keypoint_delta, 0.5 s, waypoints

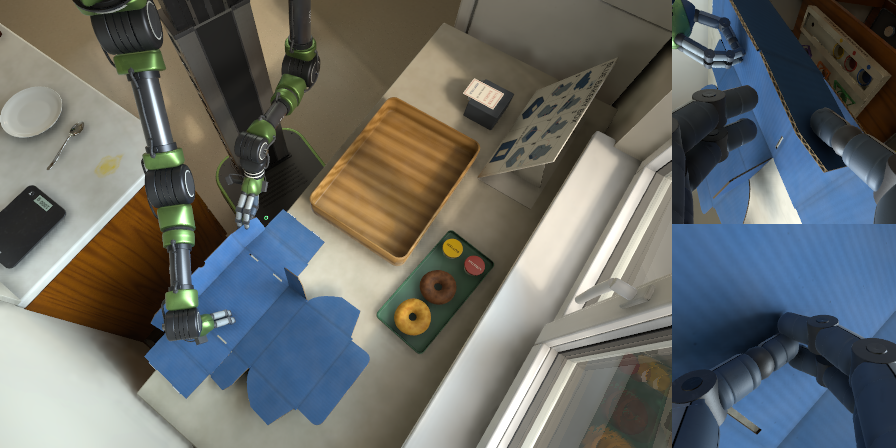R -361 1305 219, 44 84 30, 80 -52 29, 0, tips 0 0 142, 12 5 147, -12 9 146. L -309 1240 500, -22 50 -84, 12 87 49, 33, tips 0 26 146, 12 -24 147, -12 -24 147. Base. Camera 2120, -3 93 37, 100 3 0

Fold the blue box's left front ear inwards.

R501512504497500505497500504t500498501i500496498m500491499 L527494425502505502501497498t500500500i500499500m500499500 B500500500
